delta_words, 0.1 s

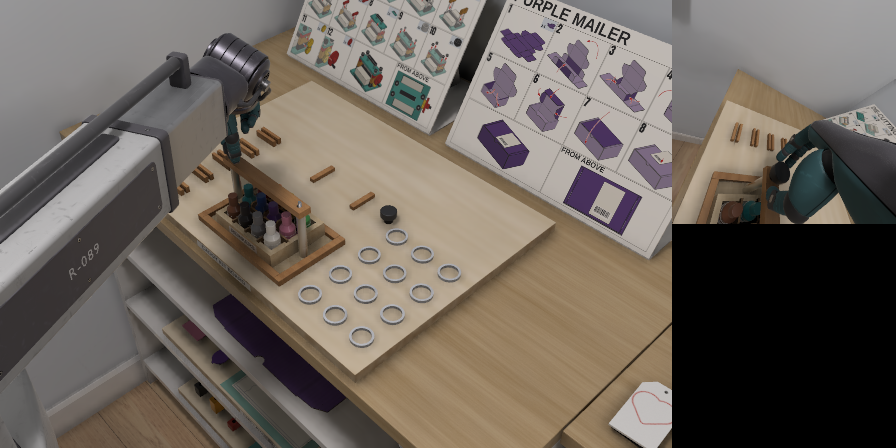R -182 719 990, 2 100 1, -26 -1 97, 34, tips 15 23 122, 23 72 123, 6 72 123, -8 31 78, -18 32 70. Base. Camera 868, -2 67 75, 100 3 0

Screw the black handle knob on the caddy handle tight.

R right 1 up 1 away 1 ccw 27 close 1t500500500i500500500m500500500r500499499l500500500 B500500500
